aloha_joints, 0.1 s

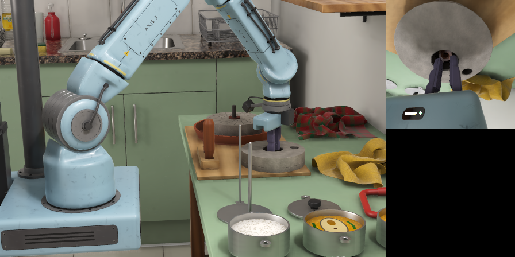R joints -26 38 -5 106 -6 43 47, 521 193 833, -1 0 -100, 65 76 0, 16. Torso joints 453. Camera 194 -1308 1285, 8 96 -26, 100 -9 -2
[-0.456, 0.658, -0.083, 1.849, -0.105, 0.747, 0.829, 0.22, 0.453]

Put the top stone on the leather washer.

[-0.458, 0.674, -0.082, 1.848, -0.099, 0.731, 0.835, 0.55, 0.453]
